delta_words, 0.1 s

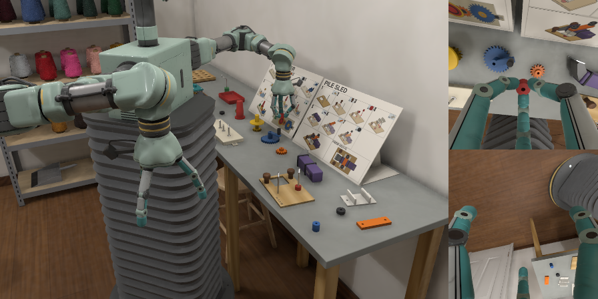R -141 442 686, 0 100 0, 37 0 93, 142, tips 0 -82 147, 71 41 147, -71 41 147. L 220 581 1511, 0 100 0, 88 0 -47, 15, tips 0 16 146, 14 -7 146, -13 -7 146. Base. Camera 732, -1 44 90, 100 3 0

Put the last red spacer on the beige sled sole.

R right 0 tipaway 0 L tipaway 0 close 14t501486493i478513485m521510488 B532468500
